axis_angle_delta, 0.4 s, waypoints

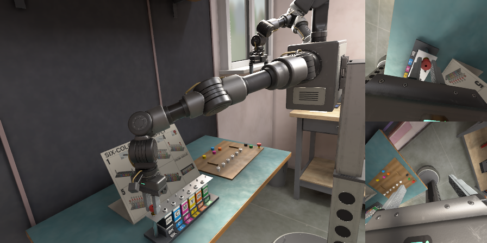R 420 -281 431, 0 0 -100, -42 -91 0, 110. L 377 795 130, 1 0 -100, 99 12 1, 23. Base. Camera -133 1209 606, 61 -74 -28, -78 -61 -10

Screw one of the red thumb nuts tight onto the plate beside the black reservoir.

right position: 0.0 0.1 0.0
left position: -0.1 0.5 -0.3; rotation: 0.22 0.98 0.02 0.3; gripper: 1.4
base: 0.0 0.0 0.0
